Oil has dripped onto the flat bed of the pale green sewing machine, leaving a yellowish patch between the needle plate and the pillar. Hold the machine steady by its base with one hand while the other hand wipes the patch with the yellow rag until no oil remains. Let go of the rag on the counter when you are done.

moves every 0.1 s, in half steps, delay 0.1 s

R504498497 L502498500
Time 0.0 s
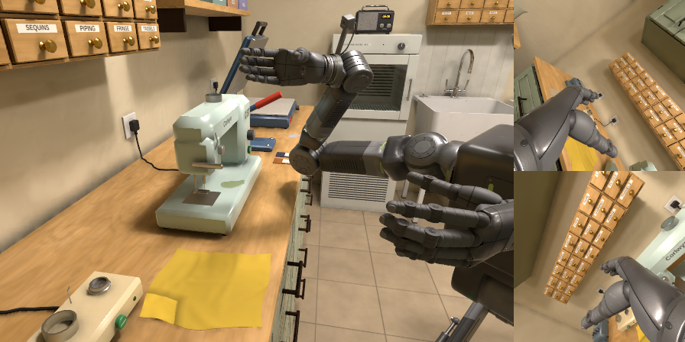C523 R507512419444485418417501556096t515488623i521606624m504606625r487607622l472604602e540586481 L547547341418489556556502583096t515512623i521394624m504394625r487393622l472396602e614608281

Lt507496501i500497499m500499500
Lt537474501i501491496m500491499r500496499
R502496500 Lt558443487i503475486m500478495r499487495l497496497
Lt552417467i505469479m500461482r497472485l494491493
Lt513410453i505469475m500464479r495469480l490484486
Lt487436462m501480487l491484485
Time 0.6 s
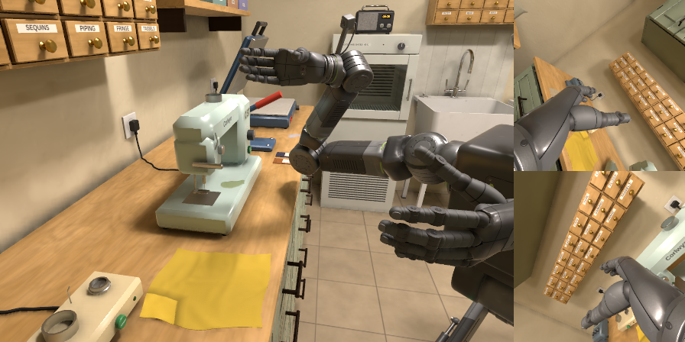C523 R507512419444485418417501556096t515488623i521606624m504606625r487607622l472604602e540586481 L547547341418489556556502583076t573463613i524373613m504371620r486380616l470394601e614608281

Lt479467481i501494493m501490492r498488488l493487486
Lt486488494m500496496l497494493
Lt492495498i500499499l498496495
R501502496502500500500t500506501i500494501m500494500r500494500l500496502 L504500497498502500500i500500499m500498497r500499499l499498497
R499506494506498499500t500511501i500489501m500488500r500488500l500491504 L504502497494504499500m500497497
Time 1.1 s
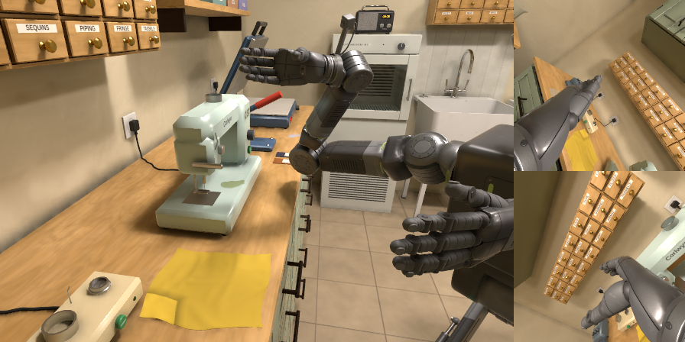C523 R507512419444485418417501556096t515488623i521606624m504606625r487607622l472604602e540586481 L547547341418489556556502583029t557397575i526358599m504349605r483356597l461379588e615608281

R493514487514496497500t500508502i500495501m500496500r500494500l500496502 L504506497486506501500t499499499i500499498l499498497
R490522482524492495500t500521503i500490502m500493501r500494500l500496502 L504508497478510500500m500497497l499498497
R485532475531490494500t500502500i500498500m500497500l500503499 L504512497469514500500m500498498
R482538473533490491500t500510501i500494501l500498501 L504514497465516499500
R480542469535490491500t501521498i500489500m500494499 L504516497463516499500e547464452
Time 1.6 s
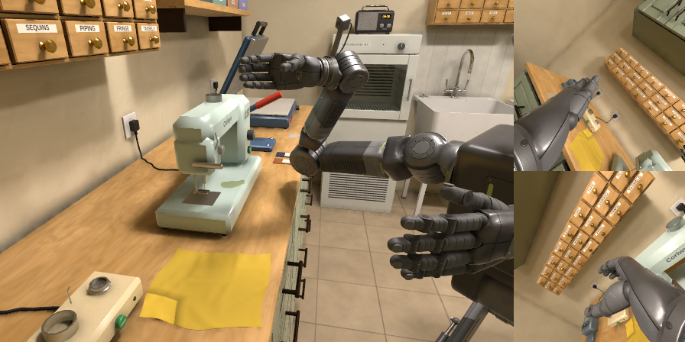C523 R505517415448499415415496552073t515506626i521593627m504596626r488596622l472598606e540586481 L547550341422498562561514578030t555396575i527357597m504346601r483355597l460379588e620606275

R481542469537490490500t500495499i500503499m500500499l501498501 L504514499463516499500
R479540468539490492500t500506499i500496500m500496500l500499501 L504514499463518499500m500501500
R479540468537490492500t500483498i500508498m500502500 L504516499463518499500m500501501
R481540467537488490500i500503499 L504516497463516499500m500501501
R481542467537488490500t500489499i500505499m500503500e525440532 L504514499463516499500
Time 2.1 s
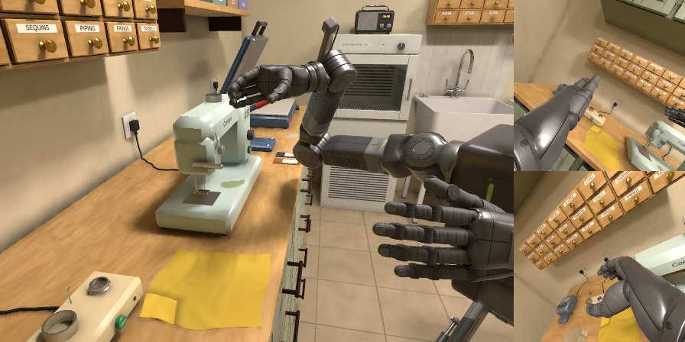C523 R499529408456530415410488542066t515510625i521590626m504592625r488595622l472596606e543581486 L548555341432520570572536560030t555396574i527357597m504346601r483355597l460379588e631597265

R480540471535490491500e509452514 L504514499465516499500m500501501
R480536473531492492500e480482484 L504512501467516499500
R482534471531490492500 L504512499467516499500
R481540467535490493500 L502514500465516499500
R481544465537490492500e452512446 L504516499465516499500
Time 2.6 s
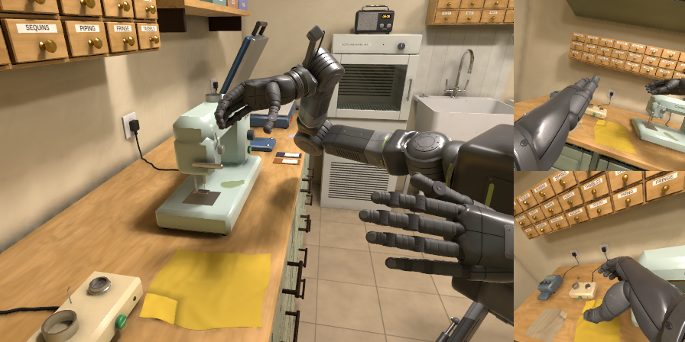C523 R494541401468557424406485529080t515499624i521594625m504594625r488595622l472596607e542573485 L549559342442542570579550535030t555396574i527357597m504347602r483355597l460379588e638585259

R481542465537490492500e456504446 L504514501463516499500
R481542465537488490500e461502447 L505514503463516499500
R483544467537488490500 L505514503463518499500
R483550467537490492500 L505516503463518499500
R481562465537490492500 L504516501463516499500
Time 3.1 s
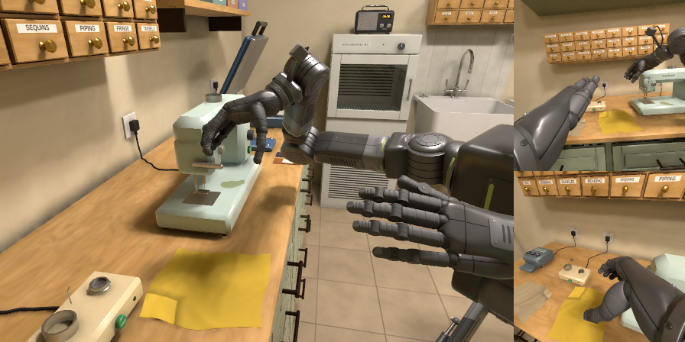C523 R489555392481582447402485513080t515499624i521594625m504594625r488595622l472596607e530575469 L549565342453566559583556503030t555396574i527357597m504347602r483355597l460379588e641569256

R478574462537490490500 L505516505461516500500
R478582464537490490500 L505514505463516499500
R480588463537490492500 L505516505463518499500
R481590465535490493500 L505516505463518499500e489456508
R481588465535488493500 L505516505463518499500
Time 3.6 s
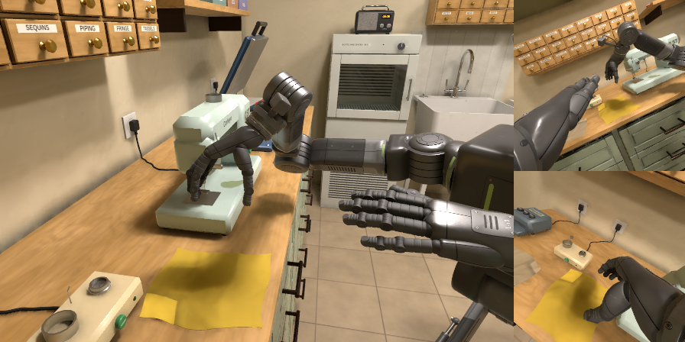C523 R483573385490596472400490501080t515499624i521594625m504594625r488595622l472596607e525578460 L550570342461581543582552476030t555396574i527357597m504347602r483355597l460379588e639560257

R483580467533490493500 L505514505465516499500
R486568472527492494500 L505512503469512500500
R492550479520494496500 L505508503478510500500
R496528489512496498500 L504504501488506500500
R499510494506498499500 L504502501494502499500
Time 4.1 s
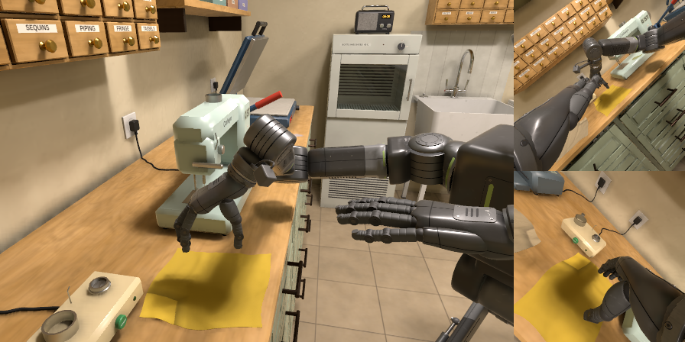C523 R479594378498600498400498491080t515499624i521594625m504594625r488595622l472596607e522582449 L551575343466591523577541452030t555396574i527357597m504347602r483355597l460379588e636552260

hold
L504498499500500500500
hold
L502498500
hold
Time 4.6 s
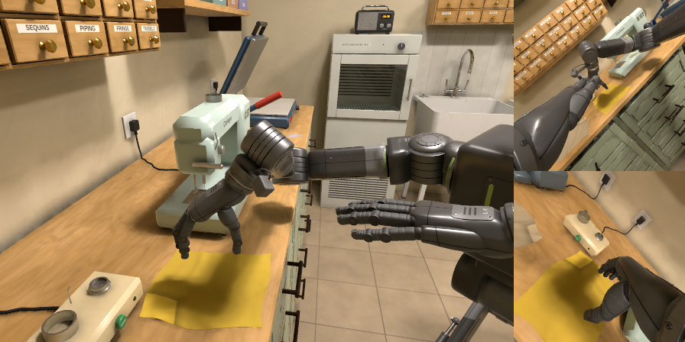C523 R479595378498600500401498490080t515499624i521594625m504594625r488595622l472596607e522582449 L551575343466592522577540451030t555396574i527357597m504347602r483355597l460379588e635552260

R504496501
R506494501
hold
hold
hold
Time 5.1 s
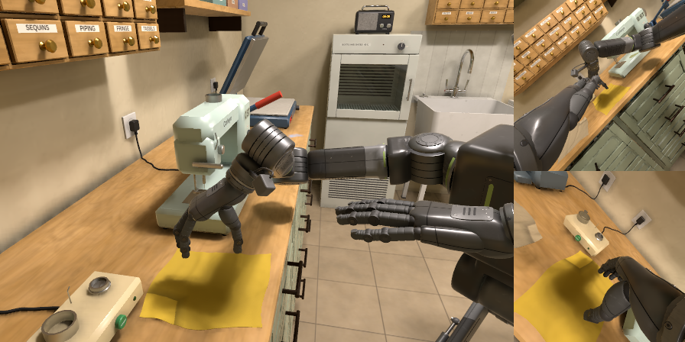C523 R479594378498600500400498490080t515499624i521594625m504594625r488595622l472596607e522582449 L551575343466591522577540451030t555396574i527357597m504347602r483355597l460379588e635552260

R502510498t500501500i500499500r500497500l501499501
R502524500t500509501i500495501m500497500l501498501e504506507
R502544500t500502500i500498500r500498500l501500500e507514515
R502554502t500510500i500495500m500497500l500499500
R502552502t500498499i500501499m500499500
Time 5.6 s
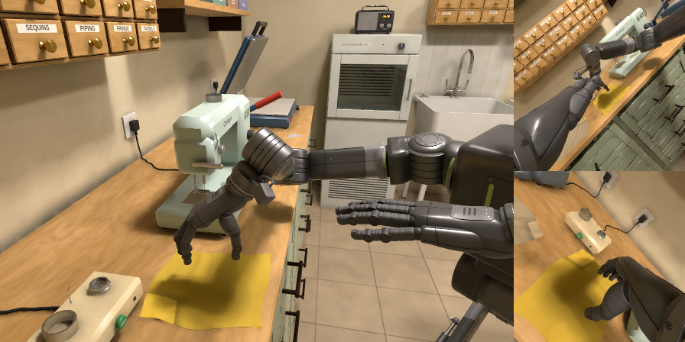C523 R479601378498600500401498490073t515504625i521591626m504592625r488592622l473595607e523585451 L551575343466591522577540451030t555396574i527357597m504347602r483355597l460379588e635552260

R502540500i500501500
R504532497t500495500l500499501
R504524499l500498501
R502512500l500499501
R502502502l500501500
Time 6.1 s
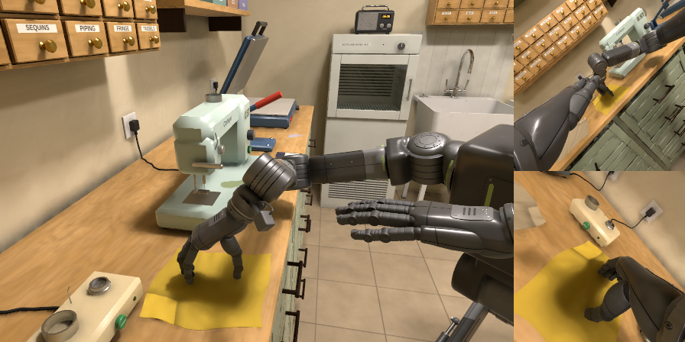C523 R479610378498600500401498490075t515502624i521592625m504591625r488593622l473592608e525588453 L551575343466591522577540451030t555396574i527357597m504347602r483355597l460379588e635552260

hold
hold
hold
R502502500
R502504500
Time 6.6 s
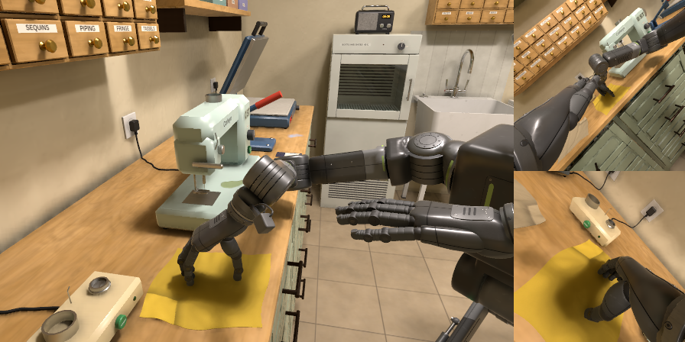C523 R479611378498600500401498490075t515502625i521592626m504591625r488593622l472594608e525588453 L551575343466591522577540451030t555396574i527357597m504347602r483355597l460379588e635552260

R502506500
hold
hold
hold
R504502499
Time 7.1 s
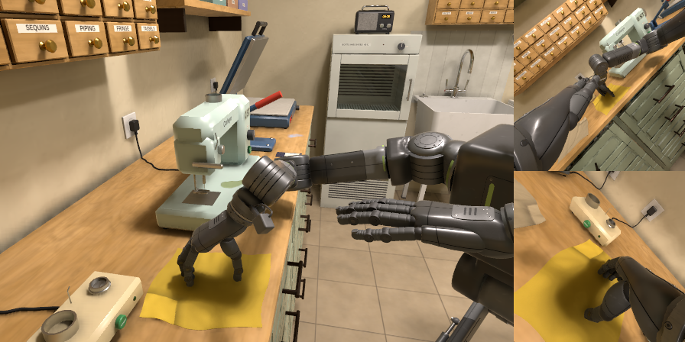C523 R479611378499600500400499490075t515501624i521592626m504591625r488593622l472594608e525588453 L551575343466591522577540451030t555396574i527357597m504347602r483355597l460379588e635552260

Rt500505500i500496500m500495500r500495500l500496501
hold
Ri500496500m500495500l500496501
Rt500505500i500496500m500495500r500495500l500493501
Rt500505500i500496500m500495500r500495500l500493501
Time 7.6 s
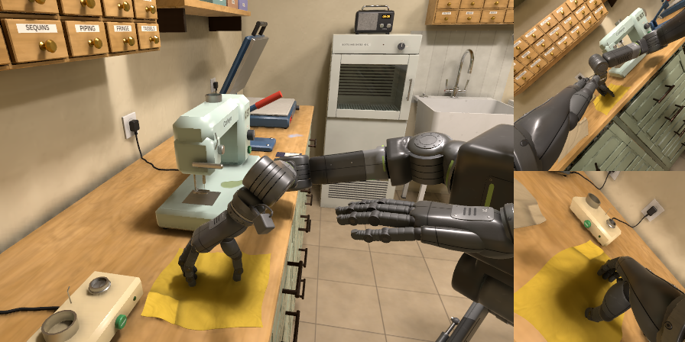C523 R479611378499600500400499490069t515503624i521588626m504587625r488588622l472589609e525589453 L551575343466591522577540451030t555396574i527357597m504347602r483355597l460379588e635552260

Rt501506500i500495500m500495500r500495500l500494500
Ri500495500m500495500r500495500l500496500
Rt501506500i500495500m500495500r500495500l500496500
Rt500506500i500495500m500495500r500495500l500495500
Rt500506500i500495500m500495500r500495500
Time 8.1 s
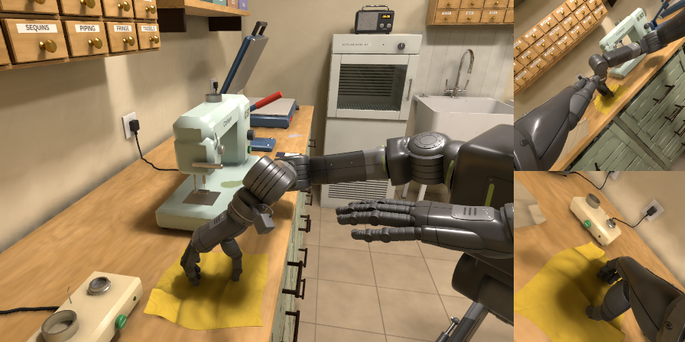C523 R479611378499600500400499490059t515507624i521581625m504580625r488581622l472581609e525589453 L551575343466591522577540451030t555396574i527357597m504347602r483355597l460379588e635552260

Rt500506500i500495500m500495500r500495500l500496500
Rt500506500i500495500m500495500r500495500l500495500
Rt501506500i500495500m500495500r500495500
Rt501506500i500495500m500495500r500495500l500495500
Rt501506500i500494500m500495500r500495500l500495500
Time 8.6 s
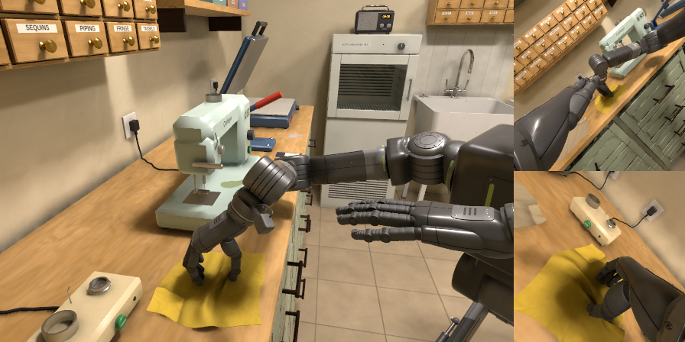C523 R479611378499600500400499490045t515512624i521573626m504572625r488572622l472573609e525589453 L551575343466591522577540451030t555396574i527357597m504347602r483355597l460379588e635552260

Rt500506500i500494500m500495500r500495500l500495500
Rt500506500i500494500m500495500r500495500l500495500
Rt500506500i500494500m500495500r500495500l500495500
Rt500506500i500494500m500495500r500495500l500495500
Rt500506500i500494500m500495500r500495500l500494500
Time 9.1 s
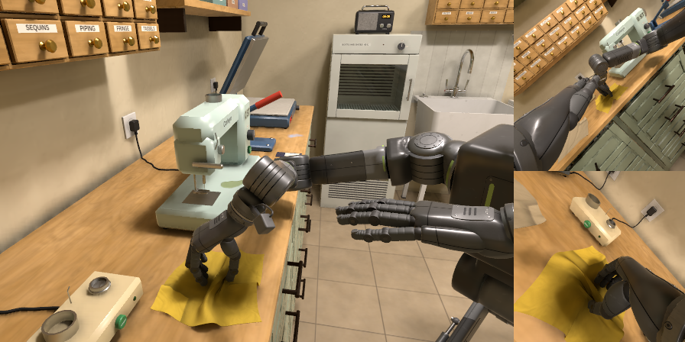C523 R479611378499600500400499490031t515518624i521565626m504564625r488565622l472565609e525589453 L551575343466591522577540451030t555396574i527357597m504347602r483355597l460379588e635552260

Rt500506500i500494500m500495500r500495500l500494500
Rt501506500i500494499m500495500r500495500l500494500
Rt501506500i500494499m500495500r500495500l501494500
Rt501506500i500494500m500495500r500495500l501494500
Rt500506500m500495500r500495500l500494500
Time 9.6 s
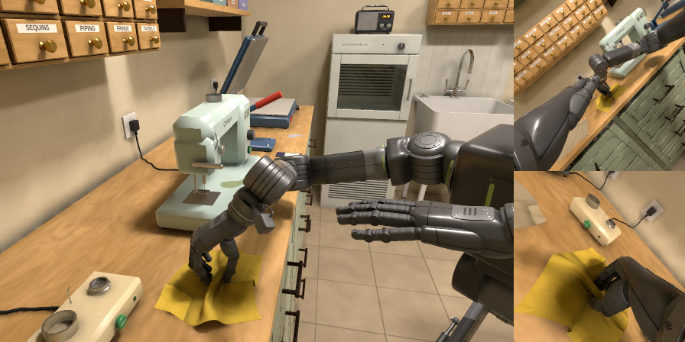C523 R479611378499600500400498490019t515523624i521557625m504557625r488558622l472557609e525589453 L551575343466591522577540451030t555396574i527357597m504347602r483355597l460379588e635552260

Rt500507500i500495500m500495500r500494500l500494500
Rt500507500i500494499m500495500r500494500
Rt500507500i500494499m500495500r500494500
Rt500508500m500495500
Rt500508500
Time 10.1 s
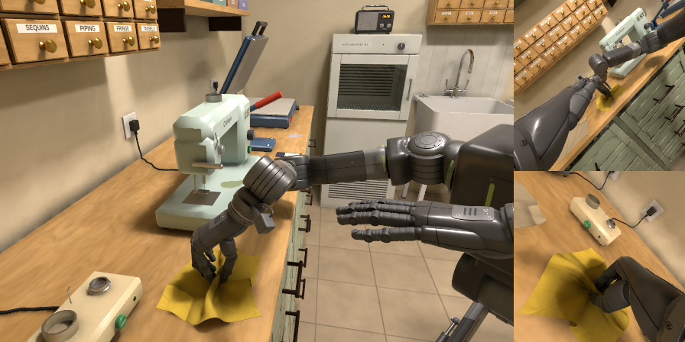C523 R479611378499600500400499490003t515531625i521549625m504549626r488549622l472549610e525588453 L551575343466591522577540451030t555396574i527357597m504347602r483355597l460379588e635552260

Rt500508500
Rt501509499
Rt501513496i499495498m500497498
Rt503529488i498487494m501493496
Rt506542478i497479489m501489493
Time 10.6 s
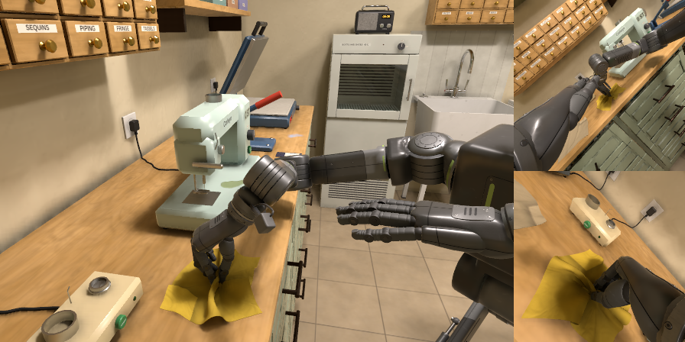C523 R479611378498600499400498490000t514534626i521548625m504547626r488547622l472549609e525588453 L551575343466591522577540451030t555396574i527357597m504347602r483355597l460379588e635552260

Rt507545475i497478488m501489493
R502498502
R505486505i496478488
R508464511
R513438516t507542476
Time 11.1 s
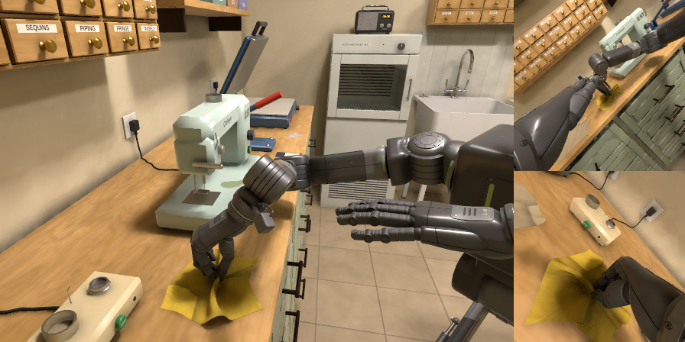C523 R479610378499600500400499490000t514537625i521548625m504547625r488547622l472549609e525588453 L551575343466591522577540451030t555396574i527357597m504347602r483355597l460379588e635552260

R519424525498502502500 L499500504
R526422536498508502500 L490504512500500502500
R535424552497514505500e504466532 L471514528500502502500
R542426567495518505500e512458551 L450524545503504504500
R548428578495522505500e522444567 L433534561503504504500
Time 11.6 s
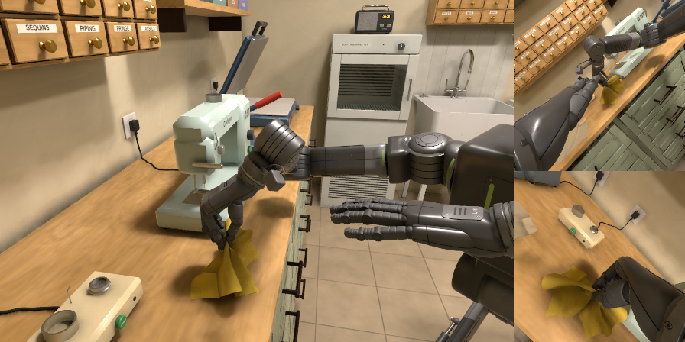C523 R485592387496600498400496497000t514537625i521548625m504547625r488547622l472549609e525579460 L547577346465591522576541450030t555396574i527357597m504347602r483355597l460379588e628553262

R550428584493524507500e533432573 L423538571503504505500
R550436588493524507500e542440577 L421540575503504505500
R548446594495524507500 L419542576503504505500
R543464599498524509500 L421542575504504507500
R538478607500524510500 L422542577504504507500
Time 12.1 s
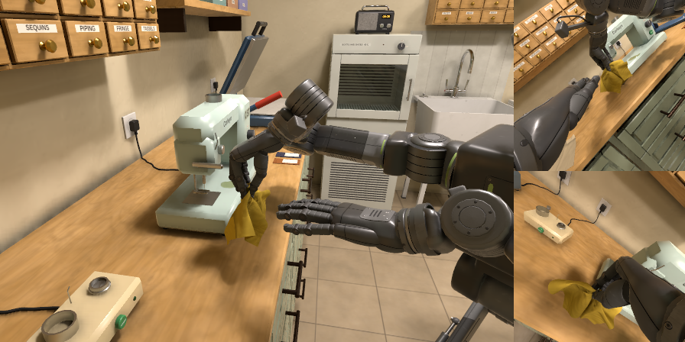C523 R496576410488599494402489518000t514537625i521548625m504547625r488547622l472549609e536568479 L527587365464589526573545449030t555396574i527357597m504347602r483355597l460379588e605561277

R532492608502520510500 L428544580503506505500e432536575
R530500608504518511500 L434544585503510504500e435526583
R531508610509510513500 L441544590503512504500e440522588
R530516608513498514500 L449548592500514502500e445522593
R529518604513490516500 L456546593500514502500e452520595
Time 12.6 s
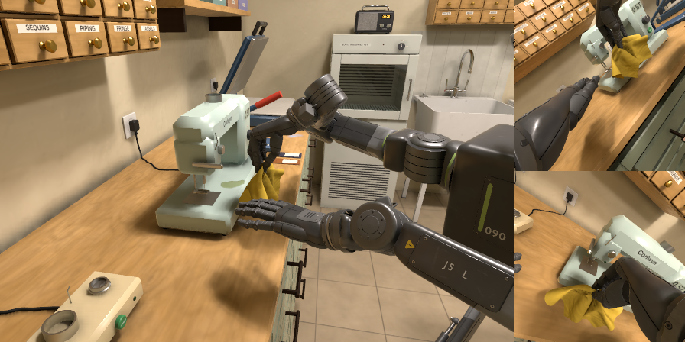C523 R503576435478598499407480531000t514537625i521548625m504547625r488547622l472549609e556566497 L510598384463588531568548445030t555396574i527357597m504347602r483355597l460379588e592567293

R528518596513486514500 L461540588500512502500e460536594
R522516579511488512500 L461534581500508502500
R515510552508492509500 L464526575
R508506527 L468518562
R504502509 L476512544
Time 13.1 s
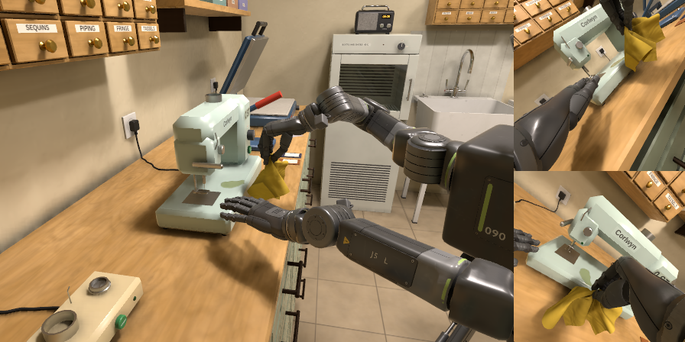C523 R508581457468594506408467520000t514537625i521548625m504547625r488547622l472549609e593564510 L500608406466588533563548439030t555396574i527357597m504347602r483355597l460379588e583573316

R500498500500500502500 L484506524
hold
L500498500
hold
hold
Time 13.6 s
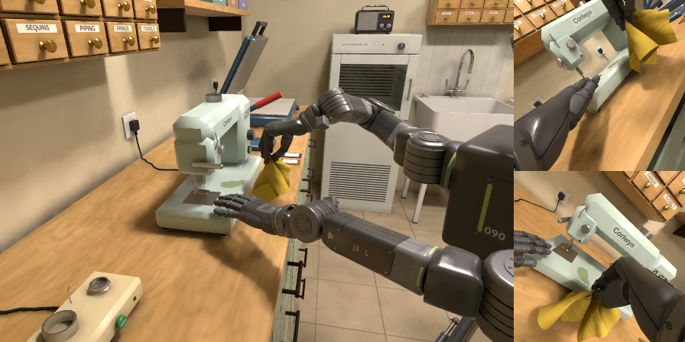C523 R508581459466594507408466519000t514537625i521548625m504547625r488547622l472549609e596564510 L496610413466588533563548439030t555396574i527357597m504347602r483355597l460379588e581575324

R502498500
hold
hold
L504496497
hold
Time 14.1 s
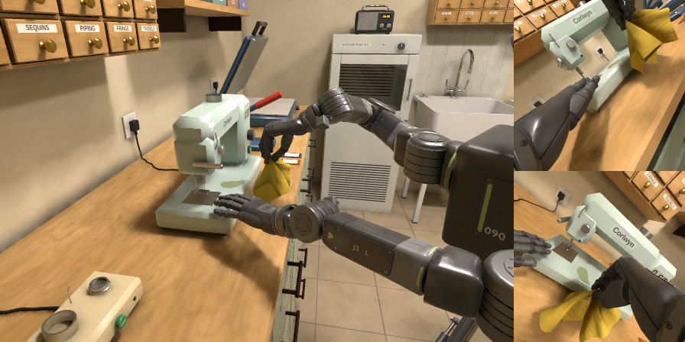C523 R508581459466594507408466519000t514537625i521548625m504547625r488547622l472549609e596564510 L496610413465588533563548439030t555396574i527357597m504347602r483355597l460379588e581575324

hold
L502498498
hold
hold
hold
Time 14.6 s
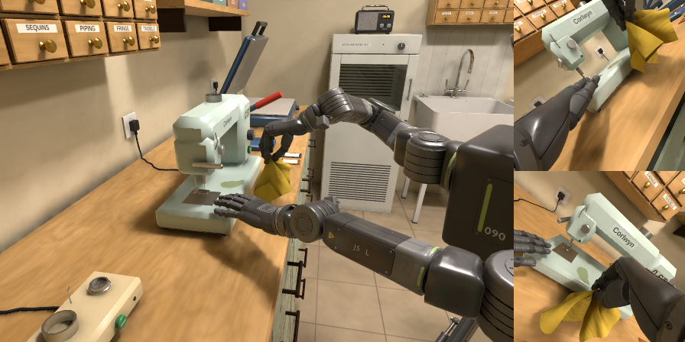C523 R508581459466594507408466519000t514537625i521548625m504547625r488547622l472549609e596564510 L496610413465588533563548439030t555396574i527357597m504347602r483355597l460379588e581575324

hold
hold
hold
hold
hold
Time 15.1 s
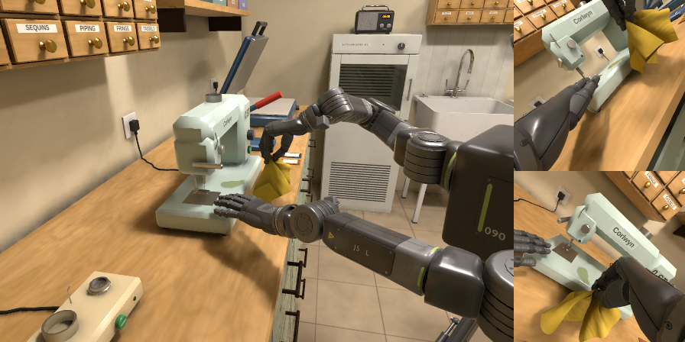C523 R508581459466594507408466519000t514537625i521548625m504547625r488547622l472549609e596564510 L496610413465588533563548439030t555396574i527357597m504347602r483355597l460379588e581575324

hold
hold
L504510501500502500500
L507524503
L504532501e506538507
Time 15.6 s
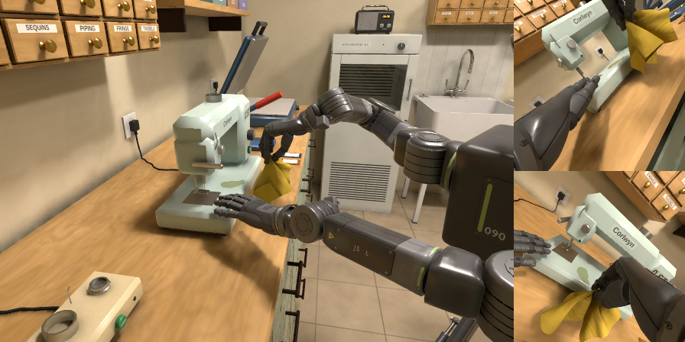C523 R508581459466594507408466519000t514537625i521548625m504547625r488547622l472549609e596564510 L496610413466588534563548439030t555396574i527357597m504347602r483355597l460379588e581575324

R497498496 L502530500
R485504495500500502500 L502528498
R466512493501498506500 L502526498
R436524488502498510500 L502526498
R415532485503498514500 L502526498m500503504r500502503
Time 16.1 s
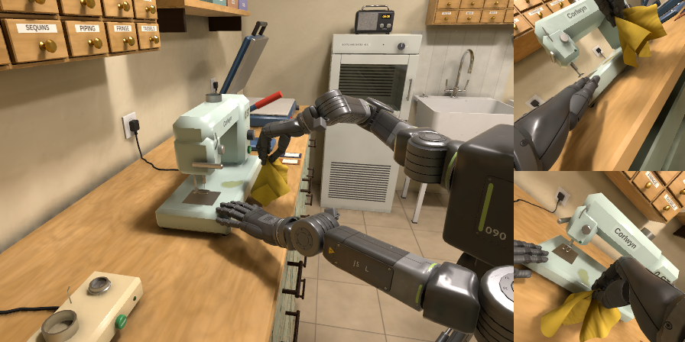C523 R505582458465593507409464519000t514537625i521548625m504547625r488547622l472549609e594564510 L497616413465587535562550439032t555396574i526354593m504344599r482353594l460379588e582582325

R405536485503498514500 L501524496i501503504r500502503
R406534489503498514500 Li501506508m501505506r500504505
R413532495 Li501507510
R423528503 Lm501506508r500505507
R430526508 Li501507509m500507508r500508510
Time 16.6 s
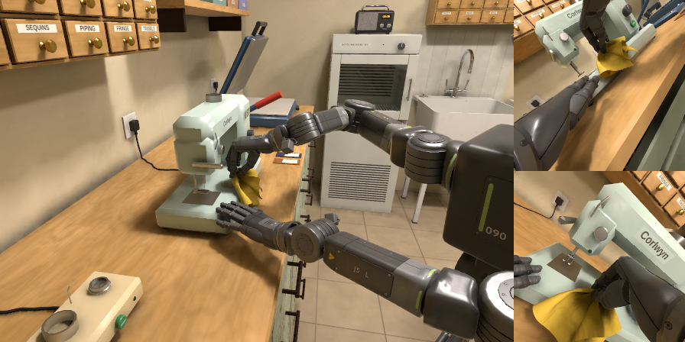C523 R481591456456589508412455516000t514537625i521548625m504547625r488547622l472549609e576564506 L496618414463586536561552440034t555396574i527352591m504342596r482350591l460379588e582584324

R441522512 Li501508510m500508509r500509511
R471516520 Li501508510m500508510r500510511
R499512527 Li501509510m500508510r500510511
R521512524 Lm500509510
R528512515 Li500509510m500511511r499510511
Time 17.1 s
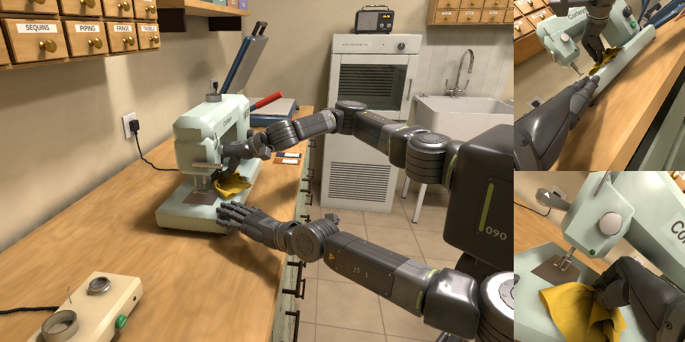C523 R472595460455589508413454516000t514538624i522549625m504548625r488547622l472549609e575564506 L497617414463585537560552440033t555396574i527353593m504344598r482352594l460379588e582584325

R526512497 Li500511511m501511511r500510511
R521510482502500498500 Li500512512m501511511r500511512l500498497
R512510467 Lm501510511r500511512
R500510461 Lm501510511
R489510467 Li501511511m501510511r500511511
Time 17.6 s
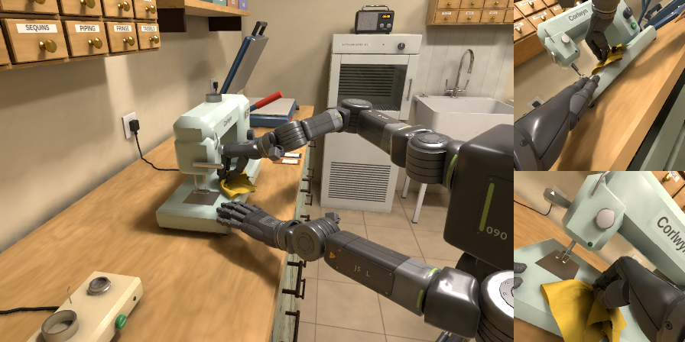C523 R477595459455589508413454516000t514539624i522549625m504548625r488547622l472549609e577563506 L497617414462585537560553440031t555396574i527355595m504346601r482354596l460379588e582584325

R480510482 Li501511511
R474510493
R474510501 Li501512512m501510510
R478510515
R489510529e515504505
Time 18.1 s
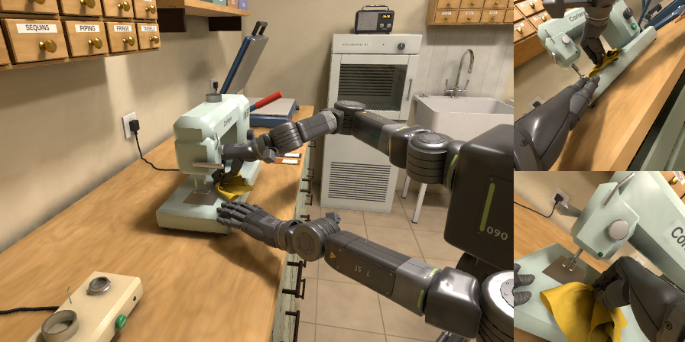C523 R473595456455589508413454516000t514539624i522549625m504548625r488547622l472549609e571564505 L497616414462585537560553440030t555396574i527356596m504346602r482355597l461379588e582584325

R502510538 Lm501510510r500511510
R514510538
R522510528 Li500512512
R528510515
R525510495 Lr500511511
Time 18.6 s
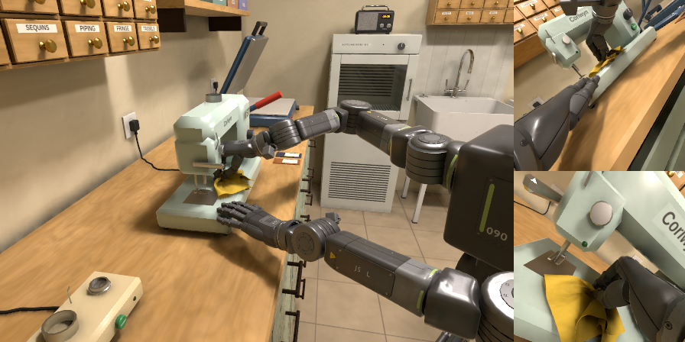C523 R474595463455589508413454516000t514539624i522549625m504548625r488547622l472549609e577564507 L496616414462584537560553440030t555396574i527357597m505347602r483356598l461379588e582584325

R520510480
R512510467
R500510461 Lr500510510
R487510464 Lm501509508
R478510472 L501528494
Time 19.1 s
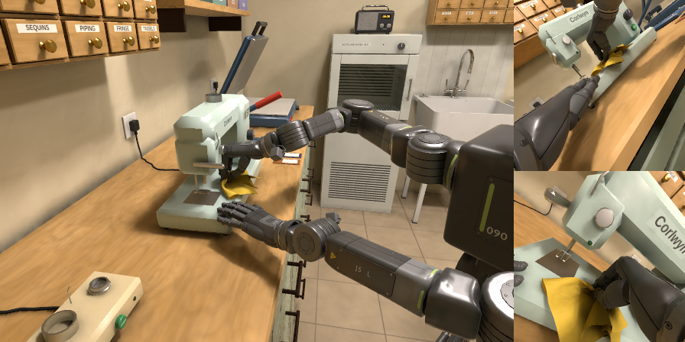C523 R478595459455589509413454516000t514539624i522549625m504548625r488547622l472549609e578564507 L497616414462584538560554440029t555396574i527357597m504347603r483356598l461379588e582584324

R475510489 Lm500508508r500509509
R476510505 Lm500509509
R480510522 Li499511511
R489510535 Lm500508508
R502510540 Li499511511
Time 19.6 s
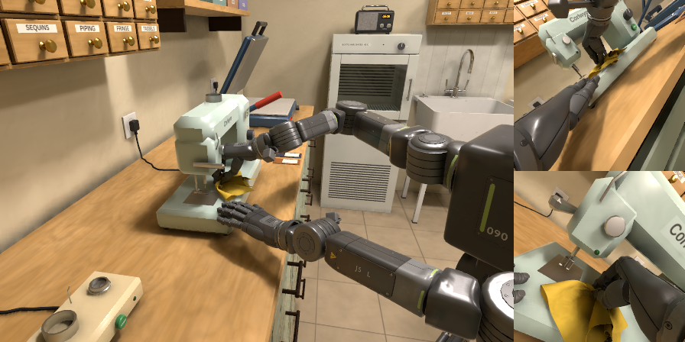C523 R473595458455589508413454516000t514539624i522549625m504548625r488547622l472549609e573564505 L497616414462584538560554440029t555396574i527357597m504347602r483356598l461379588e582584325

R514510538
R522510528 Li499511510
R527510513e535504511 L502528491
R525510495e520504506 Lm501507508r500509509
R520510480 L500528492
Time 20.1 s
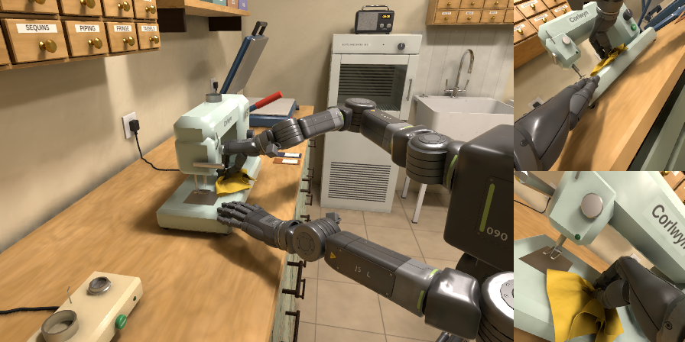C523 R476595465455589508413454516000t514539624i522549625m504548626r488547622l472549609e581563508 L497616414462584538560554440029t555396574i527357597m504347602r482356598l461379588e582584324

R512510467 Lr500509508
R500510461 Lm501507507
R487510464 L501528494m501506506r500508508
R478510472 Lr500509509
R475510487 Li500511511m501507507
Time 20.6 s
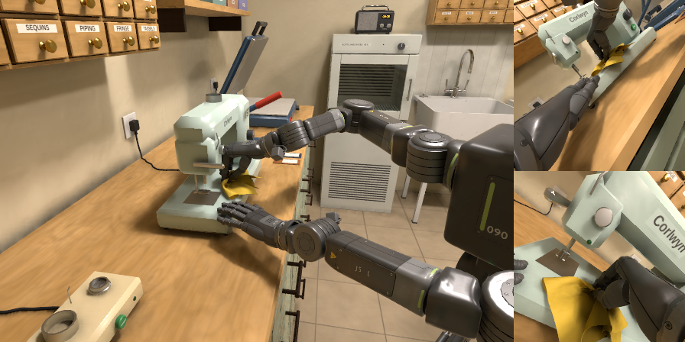C523 R478595460455589509413454516000t514539624i522549625m504548625r488547622l472549609e578564507 L497616414462584537560554440030t555396574i527357597m504347602r482356598l461379588e582584325

R475510505 Li500511511r500509509
R480510522
R489510535
R502510540
R514510538
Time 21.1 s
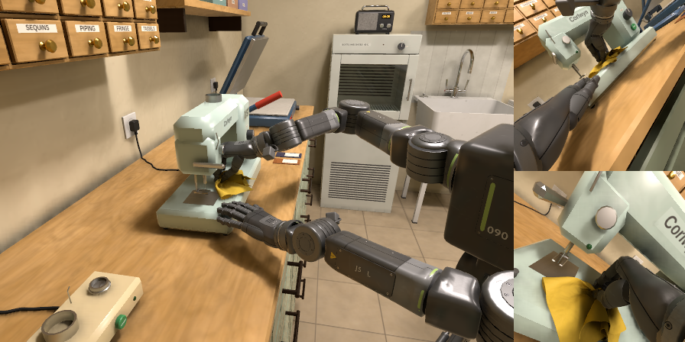C523 R474595461455589508413454516000t514539624i522549625m504548625r488547622l472549609e576564506 L497616414462585537560553440030t555396574i527356596m505347602r483355597l461379588e582584325

R524510528
R528510515
R520510506
Li499512512
Lr499508509
